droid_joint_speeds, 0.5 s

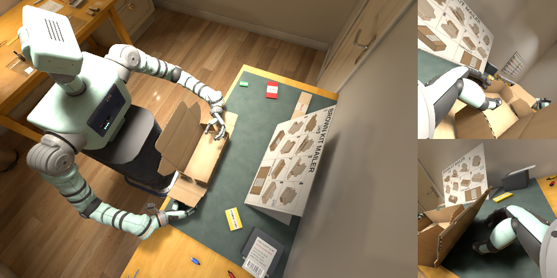R joints 9 24 3 106 92 -63 42, 483 -184 870, 6 91 -41, 100 -6 0, 49, tips 12 8 104, 18 70 106, 3 70 106. L joints 23 36 -18 93 135 -53 18, 486 107 924, -26 -96 -8, -96 26 -6, 36, tips 17 -17 104, 17 -65 105, 4 -65 105. Torso joints 233. Base. Camera 668 -246 1734, -21 37 -91, 94 35 -7

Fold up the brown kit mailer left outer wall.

[-0.01, 0.00, 0.00, 0.02, 0.00, 0.00, 0.01, 0.39, 0.000, 0.000, 0.000, 0.000, 0.000, 0.000, 0.000, 0.000, 0.000, 0.00, 0.00, 0.00, 0.00, 0.00, 0.00, 0.00, 0.57, 0.001, -0.009, -0.001, 0.000, 0.007, 0.000, 0.000, 0.006, 0.000, 0.000, 0.000, 0.000, 0.000]
